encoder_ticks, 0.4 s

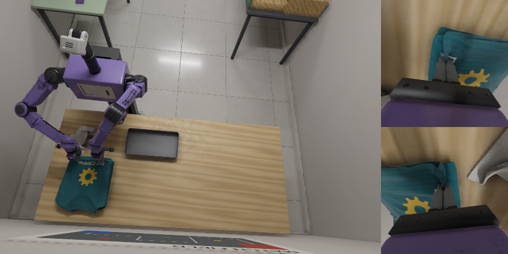R joints 53 45 104 109 -101 -96 1, 480 -147 869, 23 1 -97, -97 -3 -23, 6. L joints 119 -12 29 97 -62 -31 8, 476 13 867, 23 0 -97, 97 3 23, 5. Torso joints 822. Base. Camera 822 492 2479, -38 6 -92, -7 99 10
2652,2561,3231,3294,901,960,2058,6,3398,1911,2383,3151,1339,1691,2135,5,822,0,0,2048

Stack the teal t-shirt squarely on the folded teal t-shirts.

2645,2564,3226,3301,906,956,2065,4,3391,1912,2388,3156,1348,1687,2130,3,821,0,0,2048
